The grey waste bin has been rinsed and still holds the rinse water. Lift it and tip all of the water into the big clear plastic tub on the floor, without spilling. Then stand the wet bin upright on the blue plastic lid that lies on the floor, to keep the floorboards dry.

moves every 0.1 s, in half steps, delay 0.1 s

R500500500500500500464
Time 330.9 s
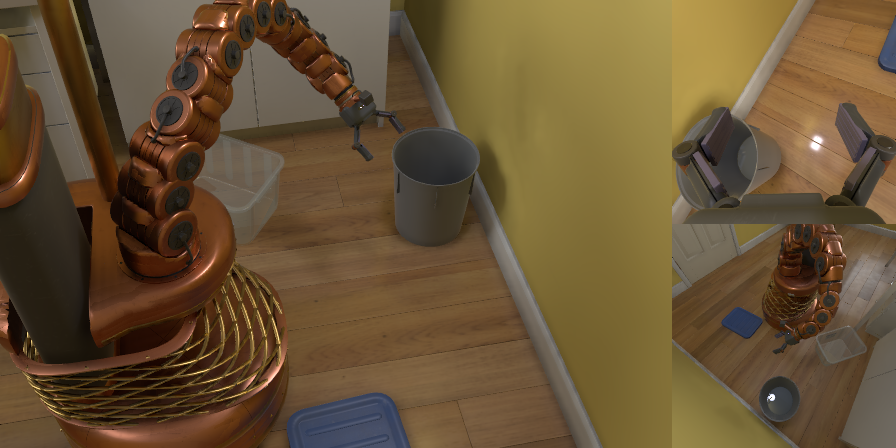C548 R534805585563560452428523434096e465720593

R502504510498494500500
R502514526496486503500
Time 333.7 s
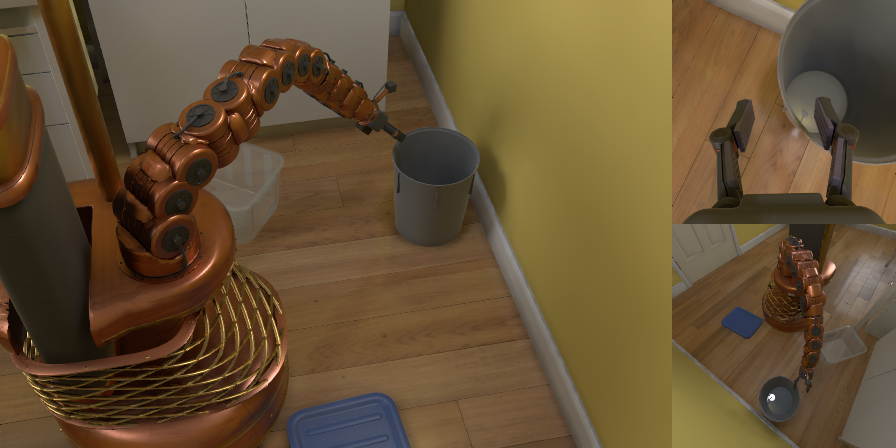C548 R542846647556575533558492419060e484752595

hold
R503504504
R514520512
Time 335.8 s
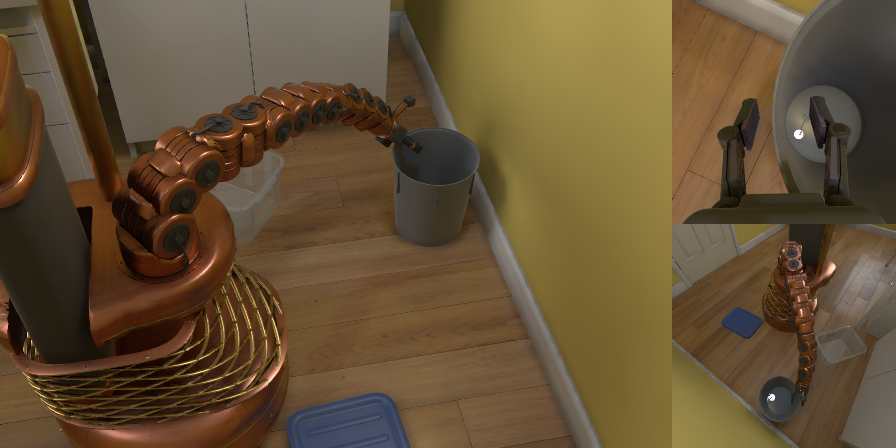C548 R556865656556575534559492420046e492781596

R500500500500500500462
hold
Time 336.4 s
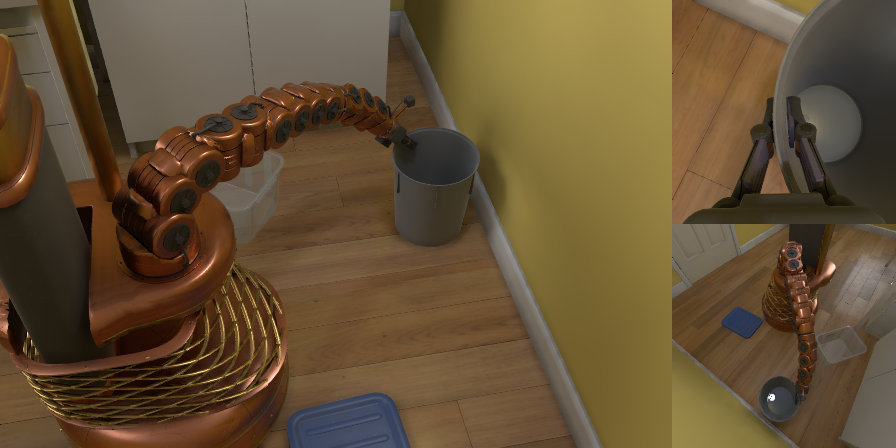C548 R556865656556575534559492420005e492781596

hold
R500496500500500500500
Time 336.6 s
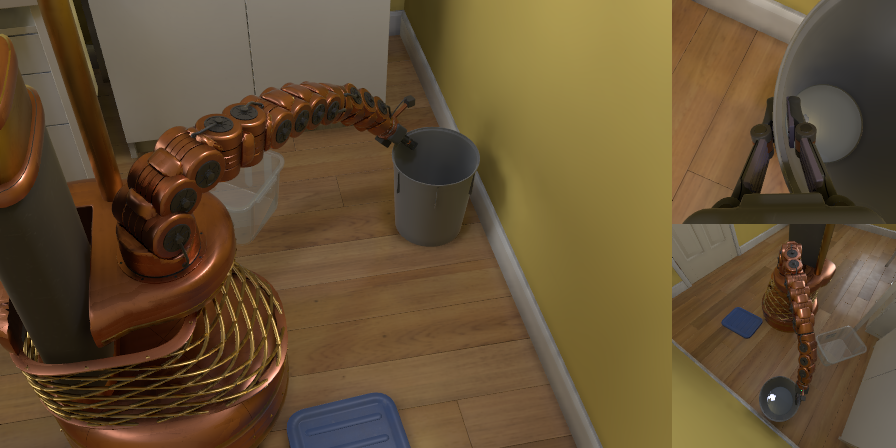C548 R556865656556575534559492419005e492781596

R500484500
R500468502500500500500
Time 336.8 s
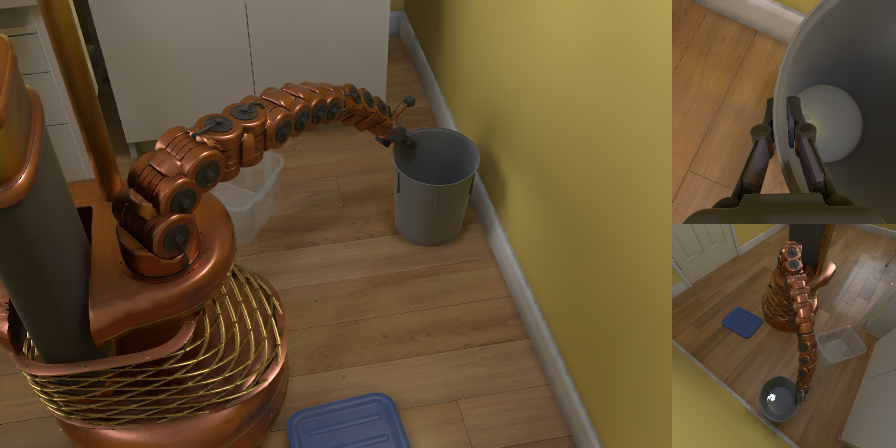C548 R556865656556576534559493419005e492781596

R497450505502502500500
R493440507502508500500
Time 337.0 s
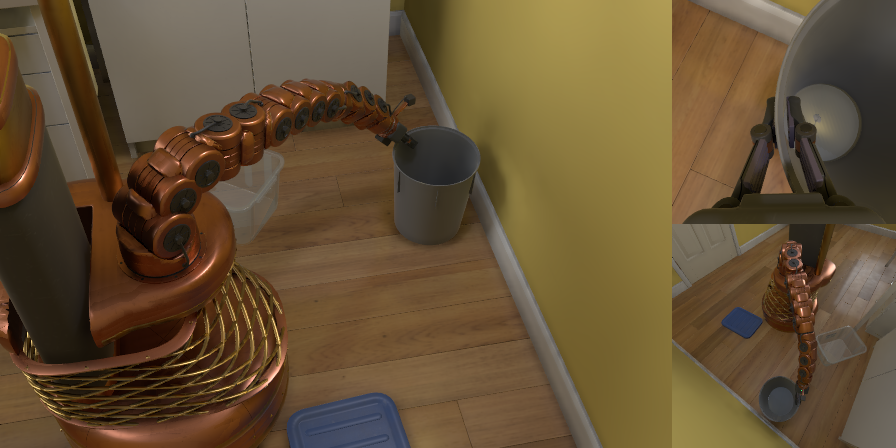C548 R556862656556576534559493419005e493778596

R488424512502514502500
R480422515502520502500
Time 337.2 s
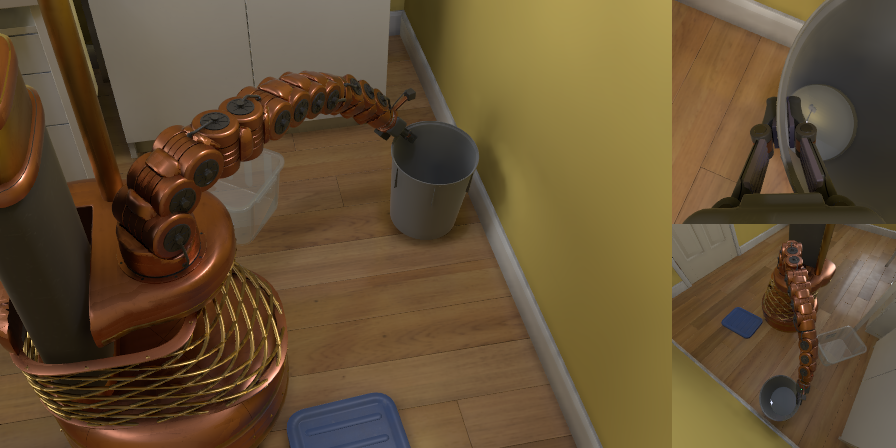C548 R555857657556576534556496418005e492772596

R473420521506526501500
R469420523508532499500
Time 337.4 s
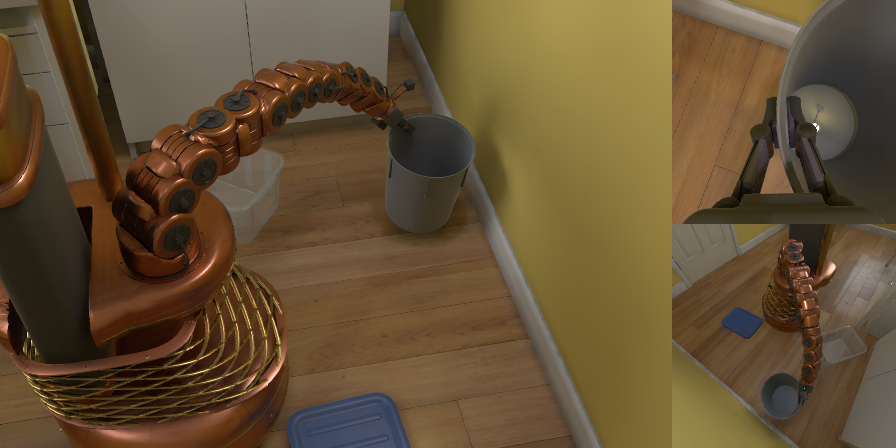C548 R553849658556577531551498414005e490765598

R465424524510534500500
R463428520510536500500
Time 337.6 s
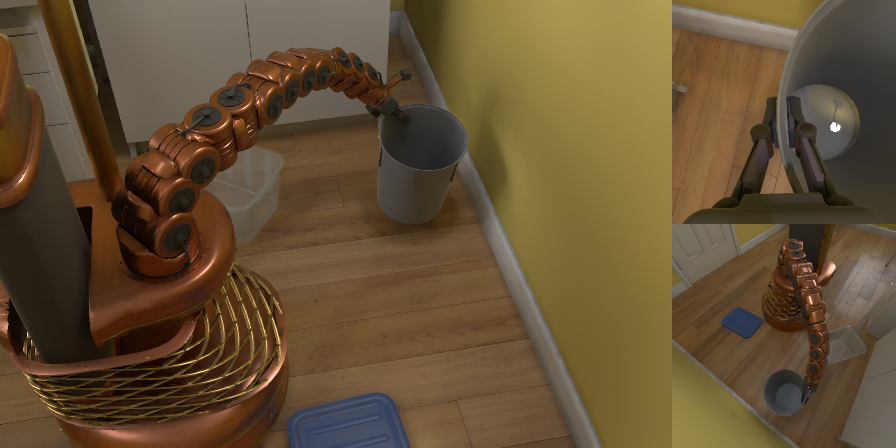C548 R550842660558576527540502408005e485759601

R461432521512536500500
R459436519512536498500
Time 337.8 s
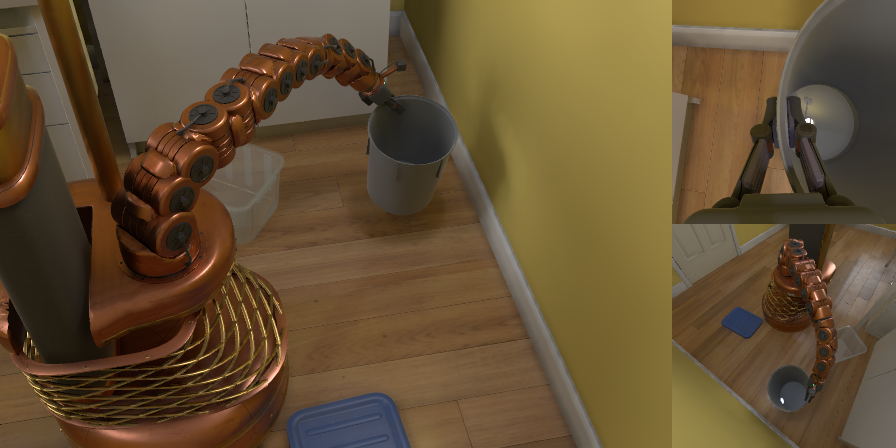C548 R546835662560577523527507404005e481755604

R458440513512536498500e448468529
R455442509512538498500e446470529
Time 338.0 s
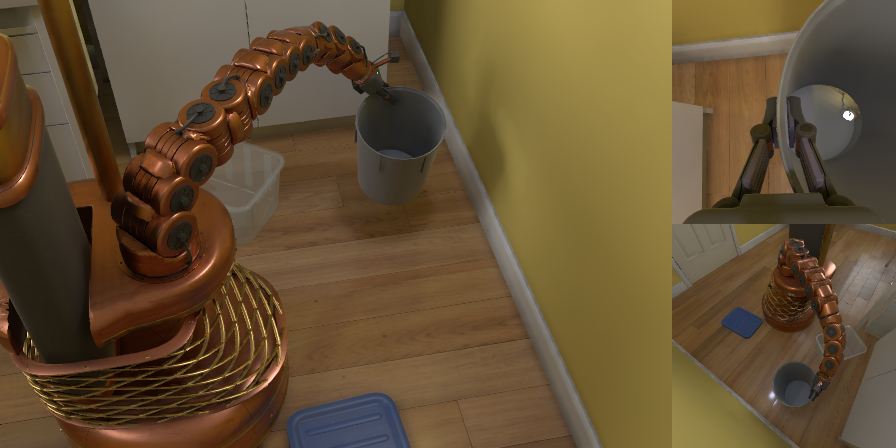C548 R541828664563576518514512402005e476751607

R452446506514538498500
R448448504513536496500
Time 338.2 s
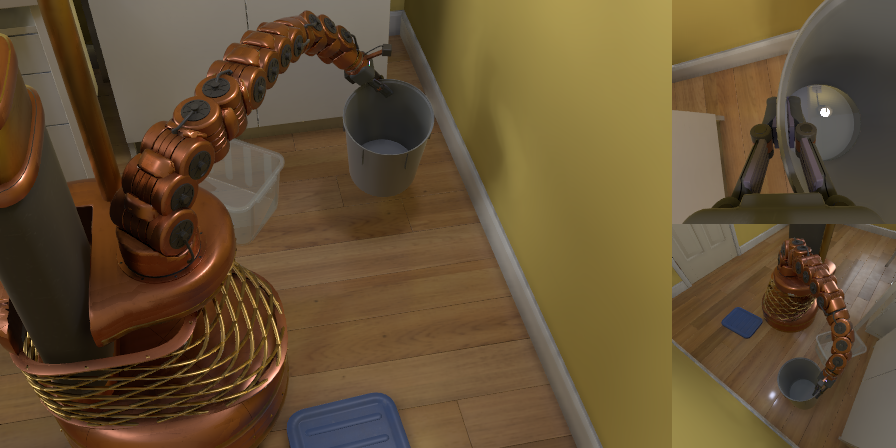C548 R537823665564575514500517402005e471748610

R446450503513536496500
R443450501513538496500
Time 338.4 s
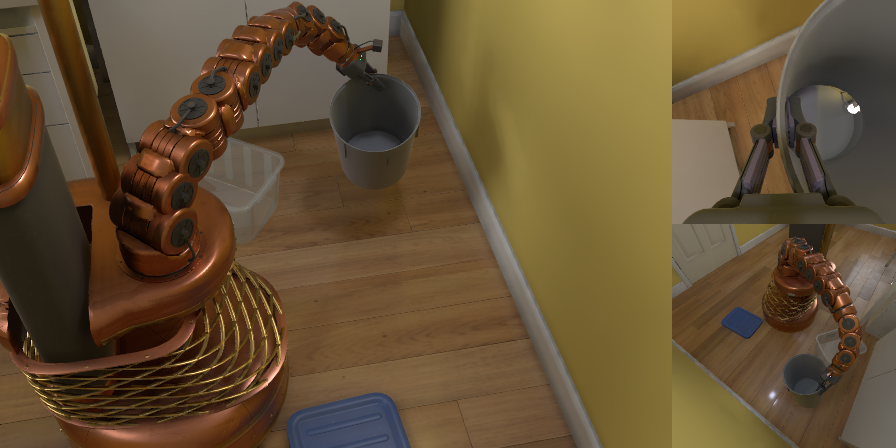C548 R532818665567574509488523403005e466745611

R439452500515536493500
R433452497515536492500
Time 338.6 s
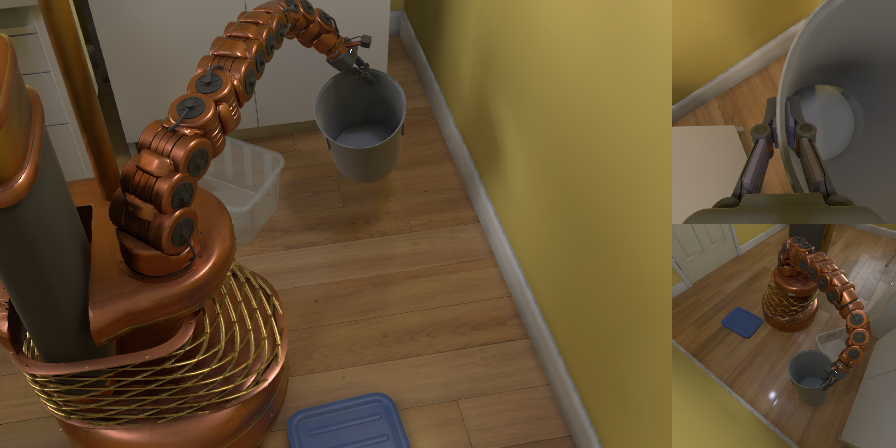C548 R526814665568573504475528407005e461743613

R426456492515536492500
R419460491515536492500
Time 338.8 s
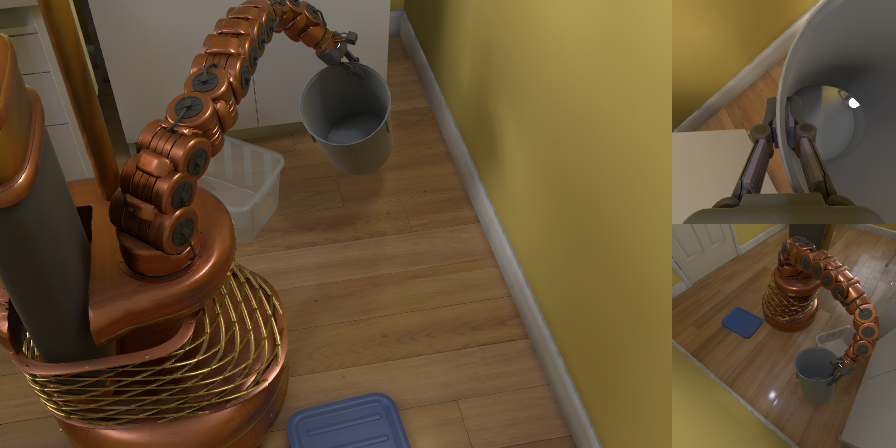C548 R519809665570571499464535413005e454740615

R409464490516534489500
R401468490516534489500
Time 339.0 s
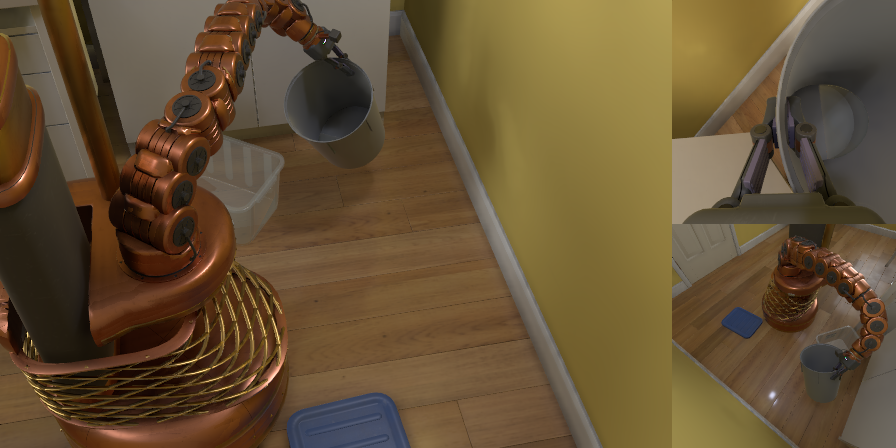C548 R510805664572569494455541421005e448738616

R393474489516532487500
R389480490518530485500e412506508
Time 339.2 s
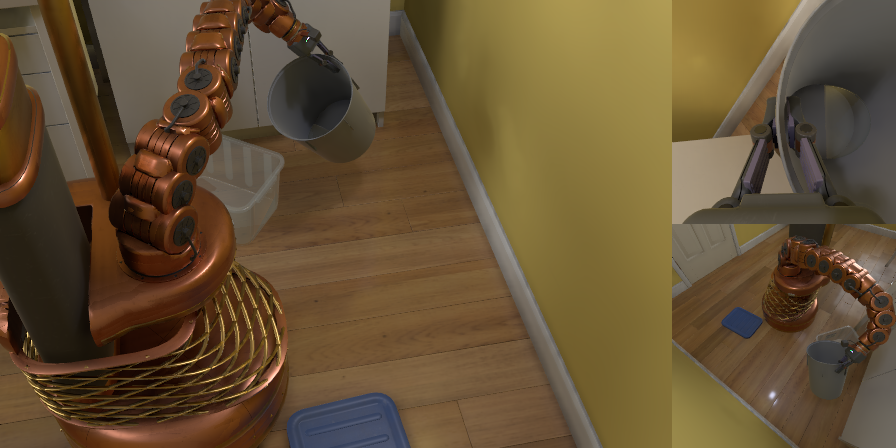C548 R500802663574567490448548430005e440737616

R389490492517524483500
R393494493516518483500
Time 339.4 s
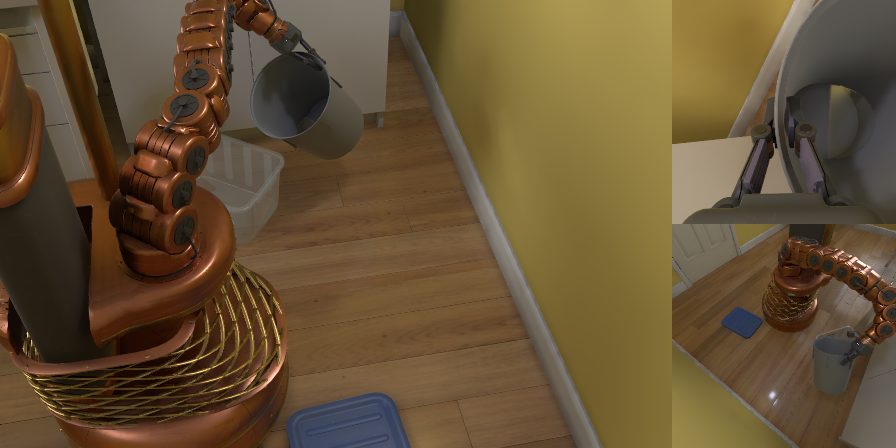C548 R489801662576563487444556439005e431737617

R407502499516510483500
R420506497516506483500e431516497
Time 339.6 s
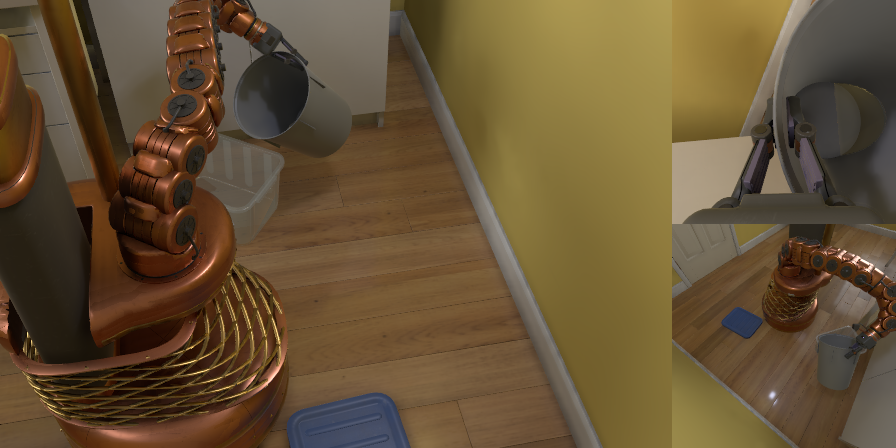C548 R478800662579559486444563446005e422740617

R437508498514504486500e437508498
R449506500514500488500e451508498
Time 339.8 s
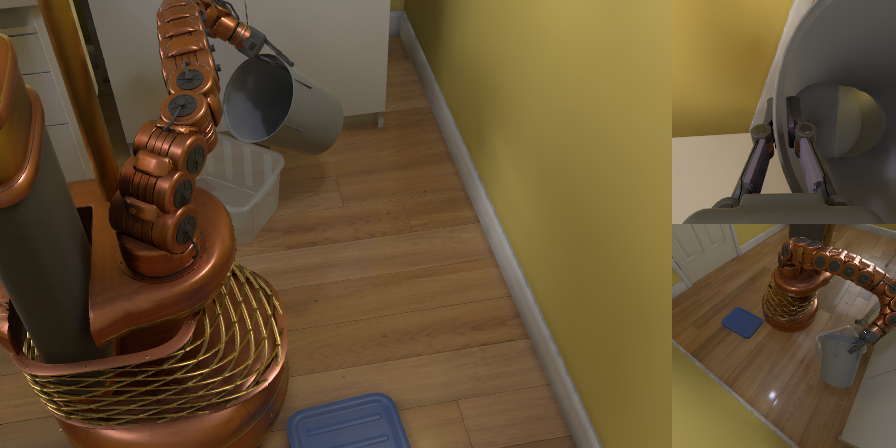C548 R470801662583554487447569451005e415742617

R465504500511498490500e469510495
R478502500509498492500e479506493
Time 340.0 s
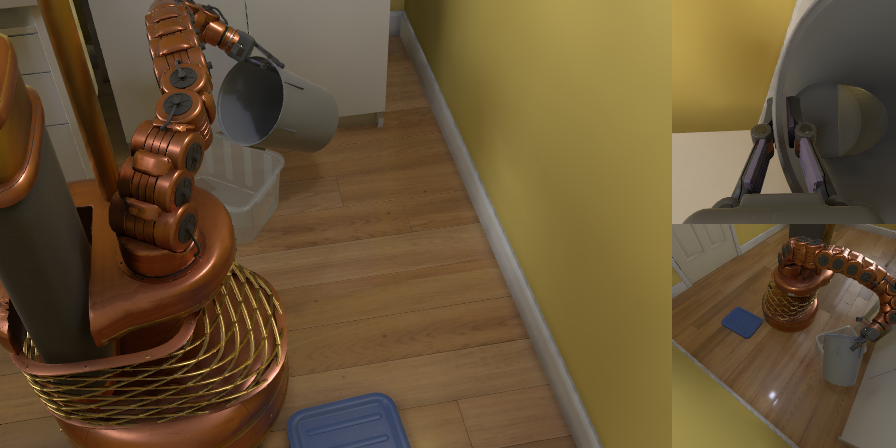C548 R464803661585551489450574455005e410743616

R490500500505500495500e490506500
Re496504501
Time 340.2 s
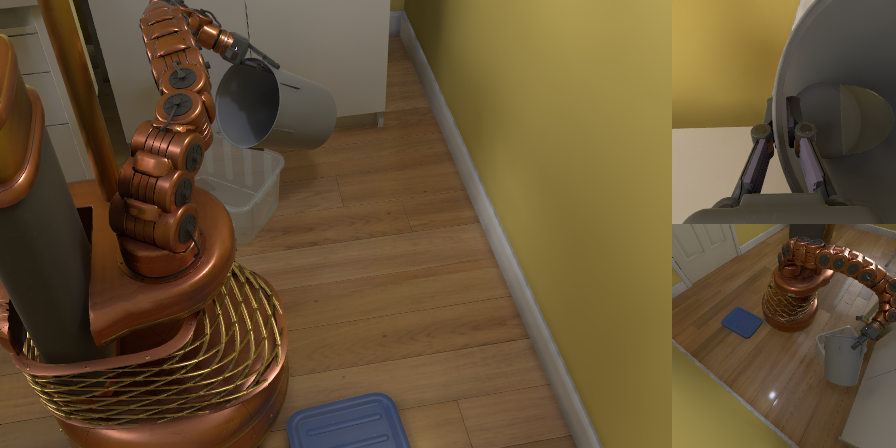C548 R462803661587549491453577456005e407744615

hold
hold
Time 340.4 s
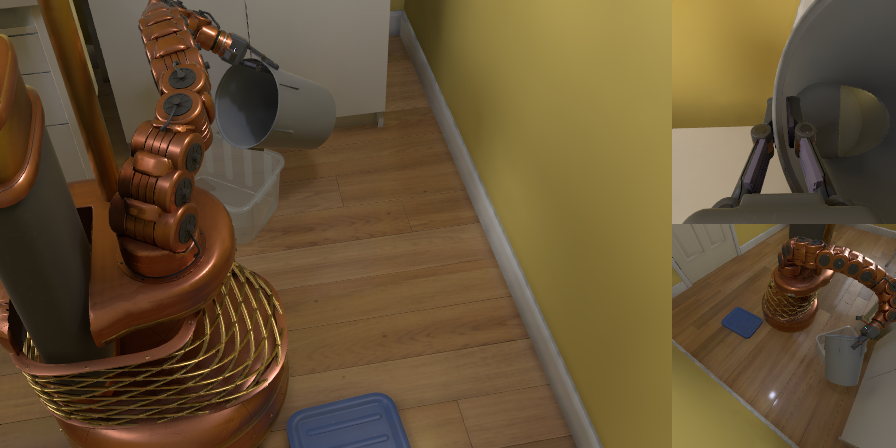C548 R461803661587548491453577457005e407744616

hold
hold
